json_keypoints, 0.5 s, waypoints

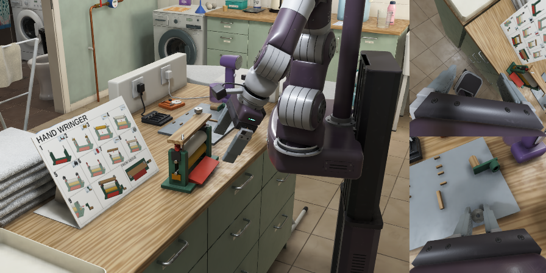R 323 -672 47, 55 -28 -79, -46 -89 0, 28. L 231 366 360, 45 -7 -89, 36 -90 25, 94. Base. Camera 80 1403 836, 17 -90 -40, -98 -19 0
{"right": {"points": [257.1, -638.2, 141.3, 333.8, -651.3, 46.9, 311.7, -693.5, 46.8]}, "left": {"points": [178.1, 375.3, 467.1, 251.9, 315.1, 374.5, 211.1, 417.5, 345.5]}, "base": [0.0, 0.0, 0.000]}

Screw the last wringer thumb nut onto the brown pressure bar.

{"right": {"points": [260.6, -600.1, 212.1, 333.9, -614.8, 117.7, 327.2, -634.1, 117.7]}, "left": {"points": [177.9, 376.3, 466.9, 251.8, 315.8, 374.4, 210.9, 418.2, 345.2]}, "base": [-0.1, 0.0, 0.000]}
